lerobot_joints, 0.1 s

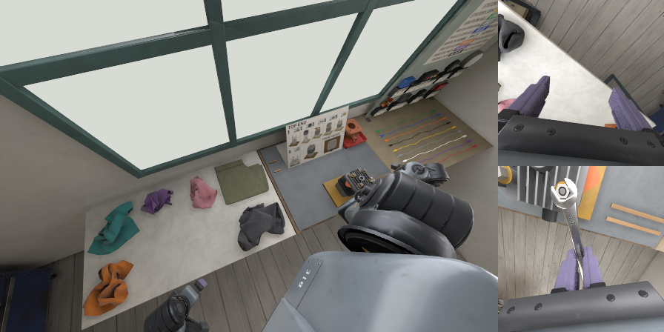R joints -9 16 109 78 35 -96 39, -173 -685 225, 0 -1 -100, -4 -100 1, 12. L joints -29 7 -11 135 1 -105 12, 250 200 288, 0 0 -100, 0 100 0, 94. Torso joints 778. Base. Head -50 64. Camera 200 -48 1010, 28 -34 -90, -77 -64 0
{"right_j1.pos": -8.8, "right_j2.pos": 15.5, "right_j3.pos": 109.3, "right_j4.pos": 78.3, "right_j5.pos": 35.0, "right_j6.pos": -96.2, "right_j7.pos": 39.1, "right_grip.pos": 13, "left_j1.pos": -29.0, "left_j2.pos": 6.9, "left_j3.pos": -11.4, "left_j4.pos": 135.2, "left_j5.pos": 1.5, "left_j6.pos": -105.5, "left_j7.pos": 11.9, "left_grip.pos": 100, "t1.pos": 777.8, "forward.pos": 0.0, "left.pos": 0.0, "turn_left.pos": 0.0, "pan.pos": -50.0, "tilt.pos": 64.1}

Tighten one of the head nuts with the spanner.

{"right_j1.pos": -9.6, "right_j2.pos": 11.2, "right_j3.pos": 105.8, "right_j4.pos": 83.0, "right_j5.pos": 44.5, "right_j6.pos": -98.8, "right_j7.pos": 50.5, "right_grip.pos": 0, "left_j1.pos": -28.9, "left_j2.pos": 6.9, "left_j3.pos": -11.3, "left_j4.pos": 135.2, "left_j5.pos": 1.5, "left_j6.pos": -105.5, "left_j7.pos": 11.7, "left_grip.pos": 100, "t1.pos": 777.9, "forward.pos": 0.0, "left.pos": 0.2, "turn_left.pos": 0.0, "pan.pos": -50.0, "tilt.pos": 64.1}
